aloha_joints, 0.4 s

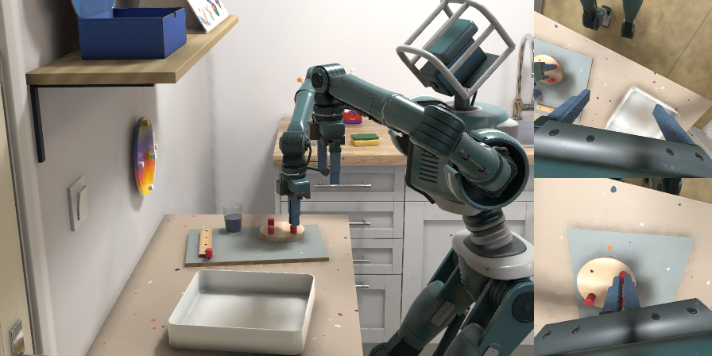R joints 115 28 -121 106 -72 68 -124, 433 -108 66, 1 0 -100, -20 98 0, 6. L joints 127 41 -97 101 -59 101 -118, 404 166 277, 0 0 -100, 0 100 0, 110. Torso joints 355. Base. Camera 778 1783 766, -14 -95 -29, -99 15 -2
[2.216, 0.707, -1.699, 1.764, -1.033, 1.763, -2.062, 1.00, 2.013, 0.495, -2.104, 1.846, -1.264, 1.180, -2.160, 0.05, 0.355, 0.000, 0.000, 0.000]

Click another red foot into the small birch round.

[2.216, 0.707, -1.699, 1.763, -1.033, 1.764, -2.062, 1.00, 2.010, 0.492, -2.105, 1.842, -1.269, 1.177, -2.159, 0.00, 0.355, 0.000, 0.000, 0.000]
